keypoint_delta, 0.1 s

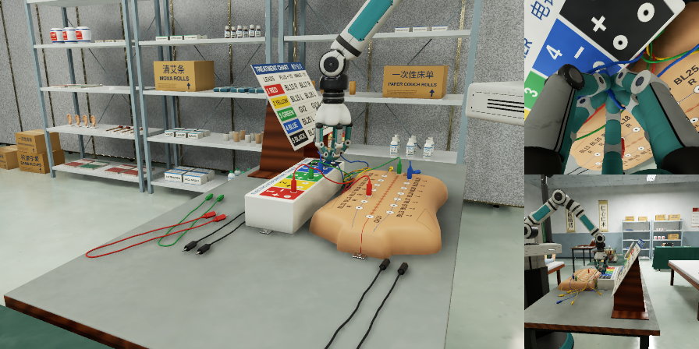R 193 276 1166, 1 100 0, 75 -1 -66, 4, tips 0 -14 144, 9 -5 146, 6 5 144, -3 8 144, -12 -2 145. Base. Camera 395, 0 27 96, 100 1 0

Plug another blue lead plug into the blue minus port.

R491502503488499510507499493t500520486i468513472m480476473r516474474l532508473 B500500500
